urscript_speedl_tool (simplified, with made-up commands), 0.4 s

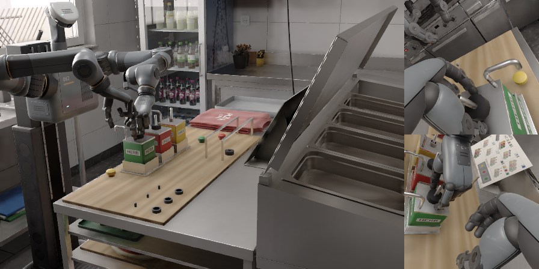R -277 415 1428, -3 100 -1, 88 3 48, 36, tips 17 21 124, 26 73 125, 6 73 125, -13 40 66. L -233 495 1559, 0 100 1, 15 -1 99, 27, tips 16 -16 124, 26 -76 125, 6 -44 67, -13 -42 60. Base. Camera 649, -1 31 95, 100 2 0

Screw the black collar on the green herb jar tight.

right: speedl(in_tool([0.000, 0.000, 0.000, 0.00, 0.00, 0.00]), a=5)
right: rq_move(158)
right: set_thumb([0.000, 0.000, 0.000])
right: set_index([0.000, 0.000, 0.000])
right: set_middle([0.000, 0.000, 0.000])
right: set_ring([0.000, 0.000, 0.000])
left: speedl(in_tool([0.001, 0.007, -0.002, -0.01, 0.00, -1.83]), a=5)
left: rq_move(182)
left: set_thumb([0.002, -0.003, 0.000])
left: set_index([0.000, 0.000, 0.000])
left: set_middle([0.000, 0.000, 0.012])
left: set_ring([0.001, 0.001, 0.010])
set_base([0.000, 0.000, 0.000])
